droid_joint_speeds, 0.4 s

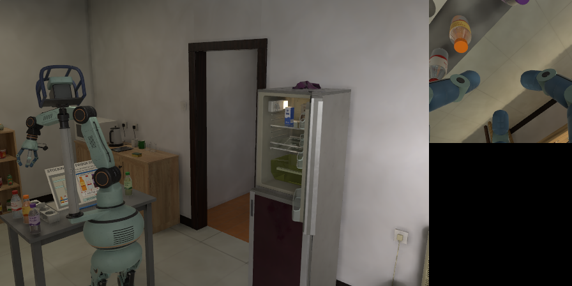R joints -41 10 91 14 68 -83, 324 372 1187, -12 29 -95, -47 82 32, 47, tips 0 -31 147, 27 16 147, -27 16 147. Torso joints 290. Base. Camera -2004 591 1761, 81 -55 -21, -56 -83 0

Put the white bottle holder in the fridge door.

[0.48, 0.38, 0.03, 0.34, -0.34, -1.12, 0.67, 0.000, 0.000, 0.000, 0.000, 0.000, 0.000, 0.000, 0.000, 0.000, 0.000, 0.000, 0.000, 0.000]
